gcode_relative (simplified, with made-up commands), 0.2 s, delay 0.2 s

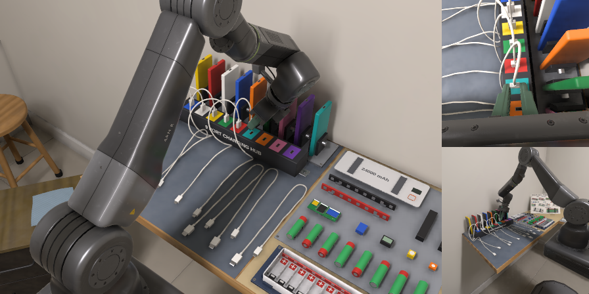R 649 62 96, 0 50 -86, 100 -1 0, 15. Base. Camera -119 -424 836, 58 46 -67, 60 -80 -2

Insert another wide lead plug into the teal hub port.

G91 G1 X0.3 Y0.1 Z-0.2 A0.0 B0.0 C0.0 S0.0
